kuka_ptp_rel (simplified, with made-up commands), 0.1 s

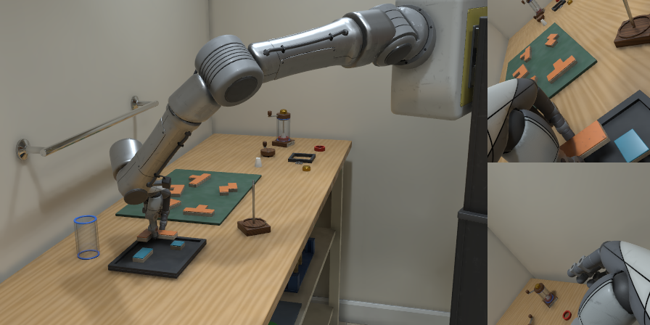R joints -30 34 77 135 -93 79 -115, 293 -483 403, 70 54 -47, 57 -82 -10, 104, tips 9 -10 133, 25 112 135, 7 113 135, -11 113 131. L joints 46 79 -94 72 -16 44 61, 527 502 38, 3 0 -100, -35 94 -1, 11, tips 15 -31 134, 17 -68 135, 7 -48 68, -11 -47 60. Torso joints 819. Base. Camera -468 1495 600, 57 -77 -27, -81 -59 -1

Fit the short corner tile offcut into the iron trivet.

L: PTP_REL {A1 -0.18, A2 -0.16, A3 0.05, A4 -0.20, A5 0.10, A6 -0.01, A7 -0.18}
L: GRIP(0.0)
L: SET_thumb({thumb_x 0.0, thumb_y 5.0, thumb_z 1.4})
L: SET_index({index_x -0.8, index_y -5.2, index_z 2.0})
